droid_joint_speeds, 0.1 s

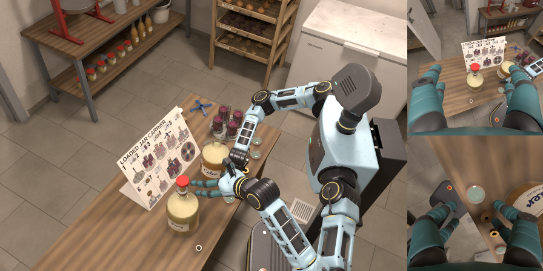R joints 58 19 -89 95 -121 84 -58, 388 -13 873, -1 -1 -100, 71 -71 0, 62, tips 18 -39 131, 19 39 131, -19 39 131, -19 -39 130. L joints 39 82 -6 124 -77 66 -89, 471 242 1305, 63 -53 -57, -64 -77 0, 112, tips 19 66 131, 19 -66 131, -19 -66 131, -19 66 131. Torso joints 797. Base. Camera 445 841 2198, 7 -65 -76, -99 -15 4

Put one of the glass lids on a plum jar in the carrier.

[-0.07, -0.05, -0.06, -0.16, -0.06, -0.13, -0.05, 0.45, 0.000, 0.000, 0.000, 0.000, 0.000, 0.000, 0.000, 0.000, 0.000, 0.000, 0.000, 0.000, 0.01, -0.01, -0.01, 0.00, -0.01, 0.00, 0.00, 0.00, 0.000, 0.000, 0.000, 0.000, 0.000, 0.000, 0.000, 0.000, 0.000, 0.000, 0.000, 0.000, 0.000, 0.000, 0.000, 0.00]
